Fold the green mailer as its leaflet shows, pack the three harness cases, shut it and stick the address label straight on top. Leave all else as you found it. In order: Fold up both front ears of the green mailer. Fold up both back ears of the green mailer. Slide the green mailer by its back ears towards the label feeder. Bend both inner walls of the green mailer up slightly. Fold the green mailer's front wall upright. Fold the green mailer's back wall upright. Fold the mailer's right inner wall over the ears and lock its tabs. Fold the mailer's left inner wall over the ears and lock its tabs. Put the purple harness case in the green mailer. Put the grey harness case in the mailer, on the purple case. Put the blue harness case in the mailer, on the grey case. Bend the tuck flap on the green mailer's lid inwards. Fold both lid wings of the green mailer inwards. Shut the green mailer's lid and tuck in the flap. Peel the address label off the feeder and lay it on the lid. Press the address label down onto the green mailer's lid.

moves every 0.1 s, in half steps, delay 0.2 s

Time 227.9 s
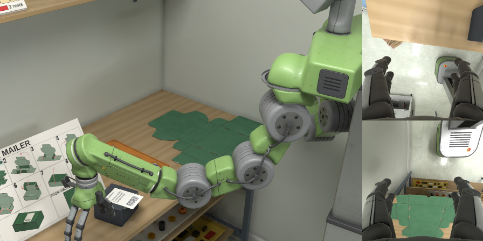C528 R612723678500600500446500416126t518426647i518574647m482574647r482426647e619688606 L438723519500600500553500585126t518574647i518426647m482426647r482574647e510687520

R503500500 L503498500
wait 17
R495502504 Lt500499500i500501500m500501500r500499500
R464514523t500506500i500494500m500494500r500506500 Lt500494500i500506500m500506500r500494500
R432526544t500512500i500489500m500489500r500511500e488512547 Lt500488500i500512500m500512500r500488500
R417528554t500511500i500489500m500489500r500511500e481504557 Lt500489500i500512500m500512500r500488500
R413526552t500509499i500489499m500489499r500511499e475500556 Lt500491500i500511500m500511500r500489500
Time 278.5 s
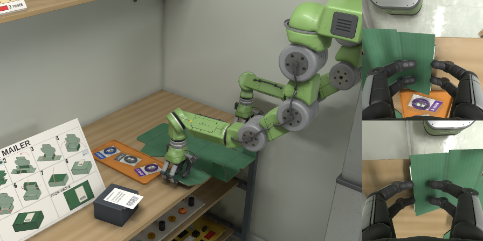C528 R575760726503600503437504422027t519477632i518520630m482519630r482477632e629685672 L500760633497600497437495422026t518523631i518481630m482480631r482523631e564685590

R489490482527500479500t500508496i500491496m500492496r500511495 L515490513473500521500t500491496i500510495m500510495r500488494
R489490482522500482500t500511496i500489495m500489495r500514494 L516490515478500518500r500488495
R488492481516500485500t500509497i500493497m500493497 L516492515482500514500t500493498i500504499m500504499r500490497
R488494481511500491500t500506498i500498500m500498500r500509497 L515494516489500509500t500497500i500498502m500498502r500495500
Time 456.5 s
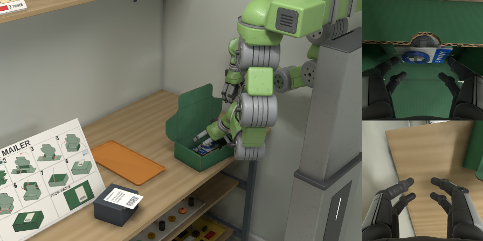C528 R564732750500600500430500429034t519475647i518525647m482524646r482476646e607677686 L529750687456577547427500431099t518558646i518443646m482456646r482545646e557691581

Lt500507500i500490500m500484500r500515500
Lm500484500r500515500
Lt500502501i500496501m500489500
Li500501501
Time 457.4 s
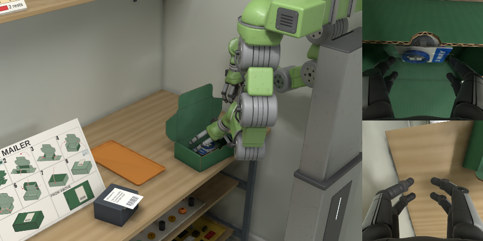C528 R564732750500600500430500429034t519475647i518525647m482524646r482476646e607677686 L529750687456577547427500431112t518564646i518436647m482436647r482563647e557691581

L500466497t500499500i500501500m500501500r500499500
L501434498t500491502i500514502m500513502r500486502
L501422498t500498500i500502500m500502500r500498500
L501428498t500494501i500510501m500509501r500490501
L500456497t500484500i500524500m500524500r500476500
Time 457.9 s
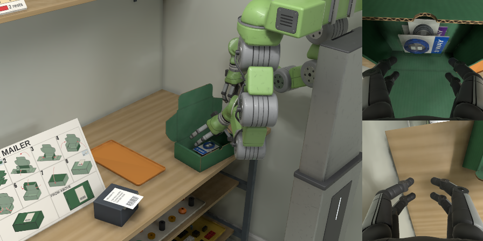C528 R564732750500600500430500429034t519475647i518525647m482524646r482476646e607677686 L529741687456577547427501431101t518559647i518442648m482442648r482557648e557690580

L500484500t500502499i500497499m500497499r500504499
Lt500507499
hold
hold
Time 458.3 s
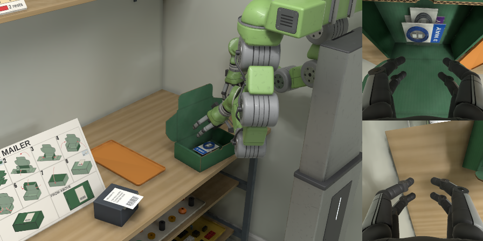C528 R564732750500600500430500429034t519475647i518525647m482524646r482476646e607677686 L529733687456577547427501431086t518553647i518451648m482451648r482549648e557688580

B495501498
B482502495
Li500499500 B467503491
B460504488
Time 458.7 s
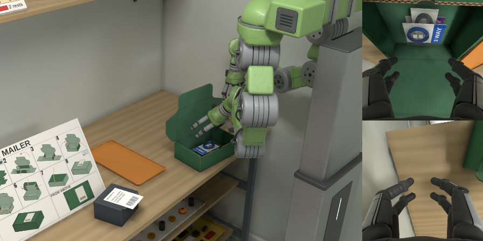C528 R565732749500600500430500429034t519475647i518525647m482524646r482476646e607677685 L530734686457577547427500432105t518561647i518440647m482440647r482560647e558688580

L509492487 B463504489
B475503493
hold
hold
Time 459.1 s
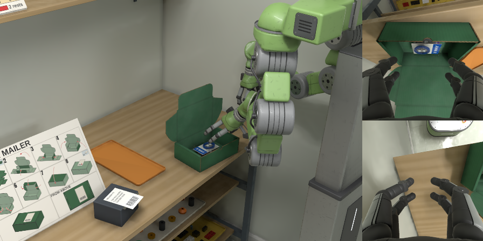C528 R582730736499600501427500431034t519475647i518525647m482524646r482476646e620678673 L545732674457576549425500434105t518561647i518439647m482439647r482561647e566688568

hold
hold
hold
hold
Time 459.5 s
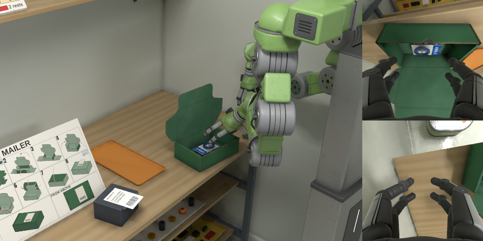C528 R580733738501600499427500431034t519475647i518525647m482524646r482476646e621677672 L542734676458577548425501434105t518561647i518439647m482439647r482561647e568688568

hold
hold
hold
hold
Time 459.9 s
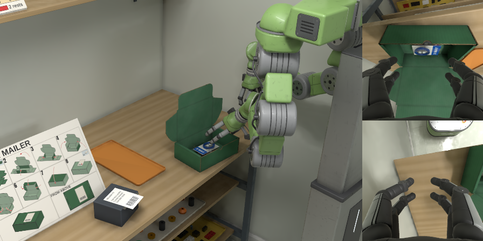C528 R582731736500600500427500431034t519475647i518525647m482524646r482476646e621677671 L544733674458576549425500434105t518561647i518439647m482439647r482561647e568688567

R493492493500484507500 L476470496500488476500t500495500i500505500m500504500r500495500
R490480483501468516500 L456436487501476452500t500489500i500510500m500510500r500490500
R489474480504462519500 L450422485503472446500t500488500i500512500m500512500r500488500
R486474481501460520500 L447422486501472445500i500512500m500512500r500488500
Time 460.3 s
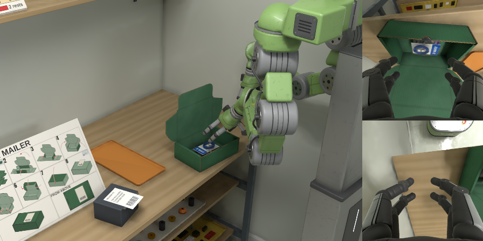C528 R580731736496600500434497425034t519475647i518525647m482524646r482476646e621678671 L540729675465581546430510429101t518558647i518442647m482441647r482558646e568688568

R479470481501460520500 L439422490500472444500t500495500i500512500m500512500r500488500
R472462481502462518500 L432424493500472444500t500497500i500512500m500512500r500488500
R469454479500462517500 L428422492501472445500t500495500i500512500m500512500r500488500
R464444475500462517500 L425420490500474447500t500493500i500512500m500512500r500488500
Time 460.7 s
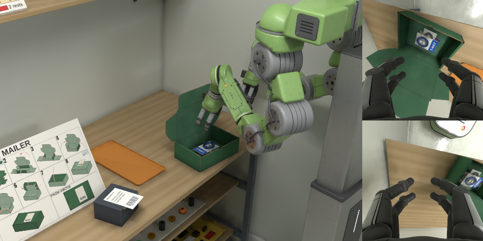C528 R576724732482598498460491409034t519475647i518525647m482524646r482476646e624679668 L529713672492590543456535417075t518547647i518456647m482456647r482544646e566681577

R463442472502462518500 L426424488500474447500t500491500i500512500m500512500r500488500
R465446474501462520500 L433434488501472445500t500490500i500510500m500511500r500490500
R469456479499462519500 L446454490501472445500t500488500i500505500m500505500r500495500
R474468485499462519500 L460474495501472445500t500488500i500504500m500504500r500496500
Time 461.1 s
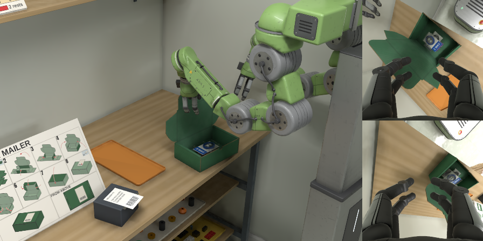C528 R567712727470595493489489401034t519475647i518525647m482524646r482476646e624676668 L513697671520587545492547412053t518539647i518470647m482470647r482530647e553669589

R479476488499462519500 L470490499501472445500t500496499i500507498m500507498r500493498
R480480491501462520500 L476500500501474445500t500486496i500524492m500524492r500476492
R479492495502462518500 L476506503501472445500t500499500i500501500m500501500r500499500
R479506503502462518500 L475512505500472447500t500488498i500511497m500511497r500489497
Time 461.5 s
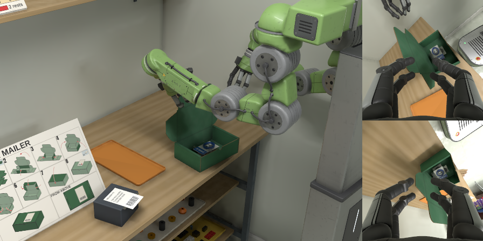C528 R561705723460590483520490403034t519475647i518525647m482524646r482476646e623673671 L505691670545573552530543415034t518528646i518478646m482478646r482522646e541660593

R479520510501462520500 L474518506502472448500t500503502i500487504m500487504r500513504
R478530519501462520500 L473522511503472446500
R479534520502464518500e490500525 L475522512502472448500e466518503
R480530518501470516500 L478520511502476455500
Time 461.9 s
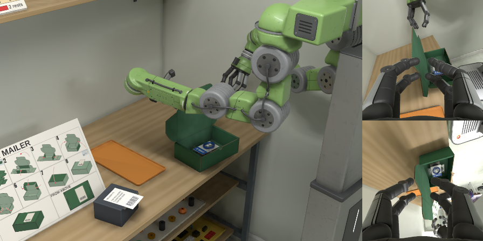C528 R555708725455584470549496413034t519475647i518525647m482524646r482476646e620673676 L500694672559550564562523425021t518520646i518483645m482483645r482517645e531658594

R488520511500480510500 L488514507500484471500
R496506502501490506500 L497504501501492488500
R501500498 L502500497501496496500
R504498498
